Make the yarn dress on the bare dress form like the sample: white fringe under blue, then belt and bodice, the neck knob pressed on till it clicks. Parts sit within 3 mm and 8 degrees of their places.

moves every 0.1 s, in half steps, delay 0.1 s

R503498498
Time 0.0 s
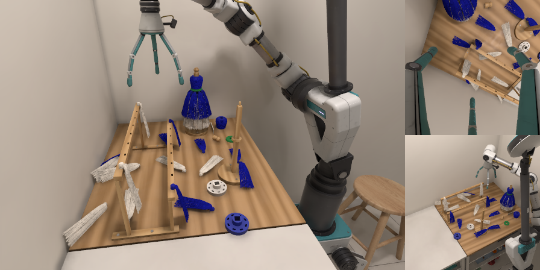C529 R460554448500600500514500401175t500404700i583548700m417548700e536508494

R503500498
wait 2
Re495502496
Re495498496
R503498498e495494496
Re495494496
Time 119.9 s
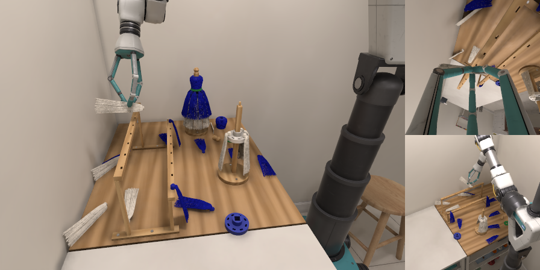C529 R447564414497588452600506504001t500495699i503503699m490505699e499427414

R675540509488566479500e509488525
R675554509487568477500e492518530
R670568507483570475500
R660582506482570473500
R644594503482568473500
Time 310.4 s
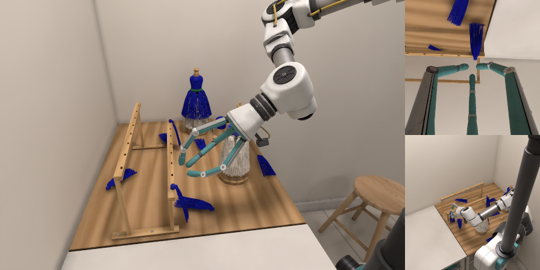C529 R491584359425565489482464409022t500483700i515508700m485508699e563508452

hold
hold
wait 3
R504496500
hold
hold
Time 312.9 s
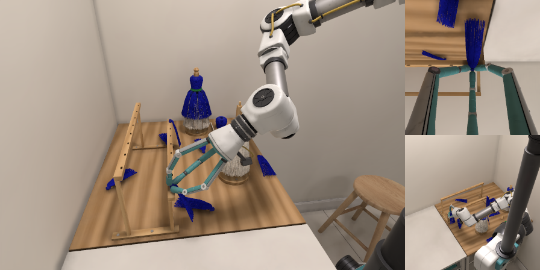C529 R482594357425566490479462410008t500488698i509506698m493504697e561513445

R502488499t500502500i497497499
R502482499
R502474499t500504499i496496498
R509472500
R523476501
R529482502e502490512
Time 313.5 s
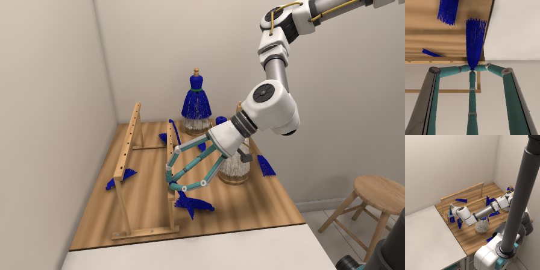C529 R482591357425566490479462410008t500488699i509506699m493504697e561512446

hold
hold
hold
hold
R527488515500498500500
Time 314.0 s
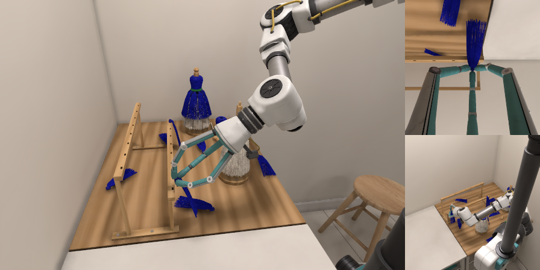C529 R485589357425566490479462410008t500489699i509506699m493504697e561511447

R554478531499494498500
R589468555499492498500
R612458572496488498500
R627454582496486498500e575436616
R633450585496484498500t500504499i496494498m501499500
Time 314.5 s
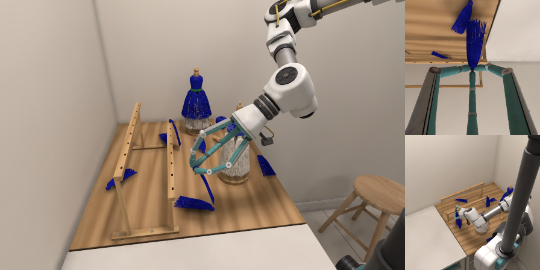C529 R499584366427566486483462409008t500489699i509506699m493504697e567507458

R637448588498484497500t500505499i494494498m503499500
R636450590498484497500t500507498i493493497m504498499
R634450594499484498500t500508497i492492496m505497498
R629452597500482500500t500509497i490491496m505497498
R616456607504478502500t500509497i489490495m506496497
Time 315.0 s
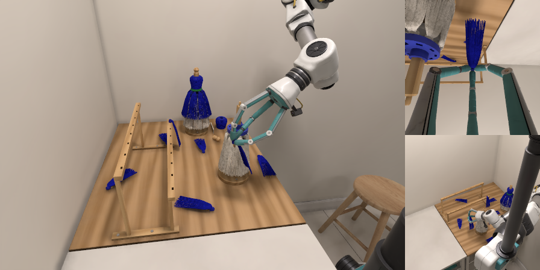C529 R525575384430567477492460408005t500490699i509506699m495503697e585492480

R596462616507474505500
R559480620511470507500m506497498e632364547
R523498613513468511500
R495514588512474509500
R479522560510482506500t500506498i493492496m501500499
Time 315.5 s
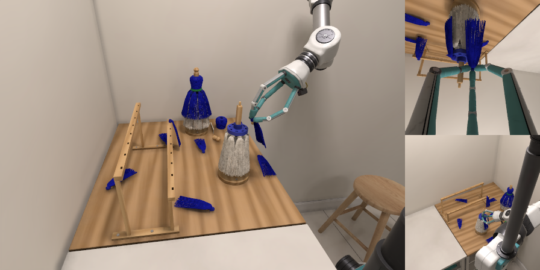C529 R538570406431565468511466407005t500490699i509506699m495503697e610466493

R481518531
Ri493491496
Ri494491497
hold
R500496496
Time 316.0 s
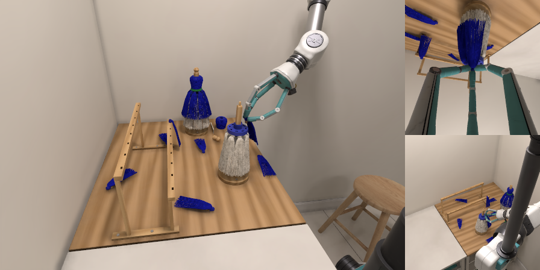C529 R535573412432565466517469406006t500489699i509506699m495503696e614463494

hold
R500498496
R494502494495498498500
R488506495490498499500
R489506497
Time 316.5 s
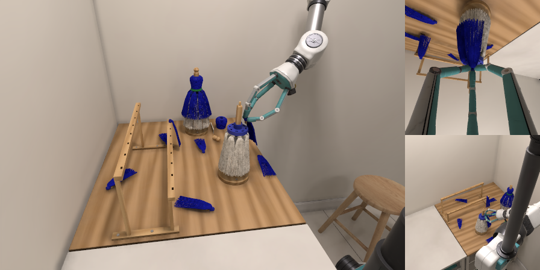C529 R535573412433565465517468407006t500489699i509506699m495503696e613464494

R494506497495500498500i493491496m501500500
R498508497
R502508495
hold
R501502497
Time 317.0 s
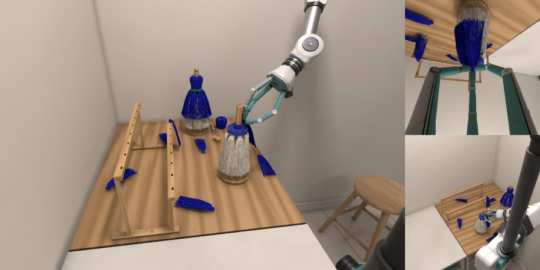C529 R533575412433564463517465408006t500489699i509506699m495504697e613465494

hold
Rt500508497i491489495m503498499
Rt500509497i490488495m505498499
Ri489488495m505497499
Rt500509497
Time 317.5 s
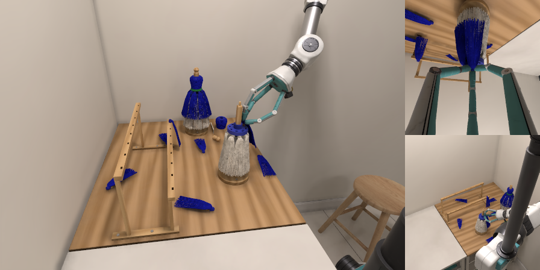C529 R533575412433564463517465408005t500490698i509506698m495503697e613466494

R500494496
R498488497i490488495m505498498
hold
R500494496t500506498i493490496m499501500
R502502495
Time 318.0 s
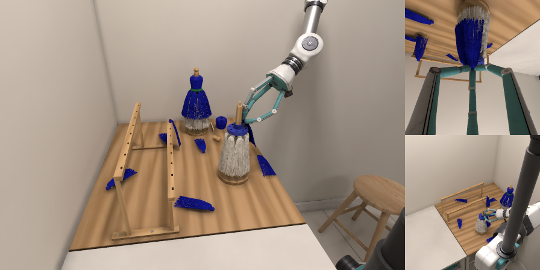C529 R533574412433564463517465408005t500490698i509506699m495503697e613465494

R502506495
R500506496
R501502497
Rt500507498i492490496m502499500
Rt500508497i491489495m503498499
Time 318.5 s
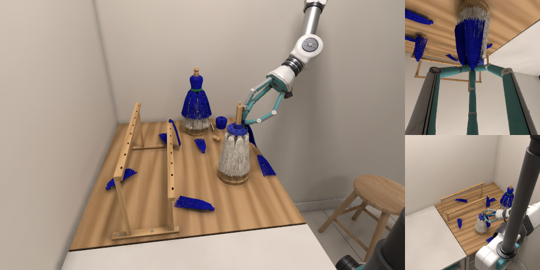C529 R533575411433564463517465408006t500489698i509506699m494504697e612466494

Rt500509497i490488494m505497498
Rt500510497i489487494m505497498
Rt500509497
R504494500i490488495
R507488501
hold
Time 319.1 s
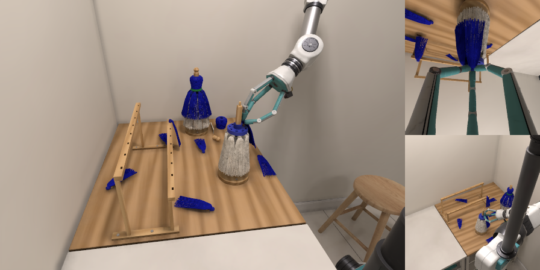C529 R533575412433564463517465408005t500490698i509506699m495503697e613465494

R505494497t500506498i493490496m499501501
R502502496
R502506496t500507498
R501506497
hold
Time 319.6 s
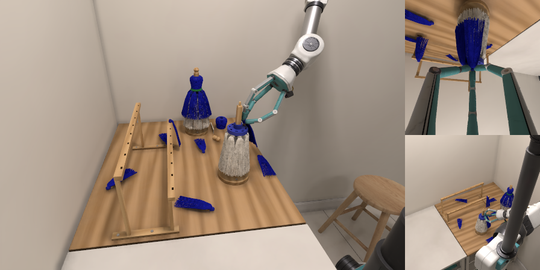C529 R534575412433564463517465408006t500489699i509505699m494504698e613465494

hold
hold
hold
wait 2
R501496493
hold
